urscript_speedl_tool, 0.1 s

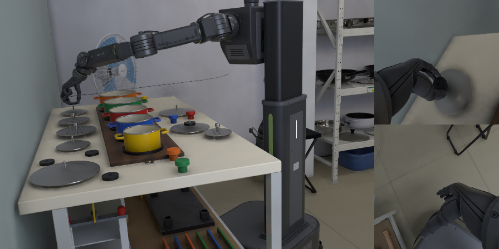R 319 736 2066, -70 64 -33, 40 73 55, 81, tips 13 -10 103, 18 89 104, 3 90 105, -11 90 102, -24 88 86. L -526 269 1659, 0 100 -1, 99 0 -16, 32, tips 12 -17 105, 20 -61 105, 5 -63 105, -8 -36 47, -18 -35 43. Base. Camera 1177, -1 24 97, 100 6 0

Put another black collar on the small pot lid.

speedl(in_tool([0.000, 0.000, 0.000, 0.00, 0.00, 0.00]), a=5) # right
rq_move(0) # right
set_thumb([0.000, 0.000, 0.000]) # right
set_index([0.000, 0.000, 0.000]) # right
set_middle([0.000, 0.000, 0.000]) # right
set_ring([0.000, 0.000, 0.000]) # right
set_little([0.000, 0.000, 0.000]) # right
speedl(in_tool([-0.002, -0.004, 0.022, 0.00, 0.00, 0.00]), a=5) # left
rq_move(201) # left
set_thumb([0.000, 0.000, 0.000]) # left
set_index([0.000, 0.000, 0.000]) # left
set_middle([0.000, 0.000, 0.000]) # left
set_ring([0.000, 0.000, 0.000]) # left
set_little([0.000, 0.000, 0.000]) # left
set_base([0.000, 0.000, 0.00])
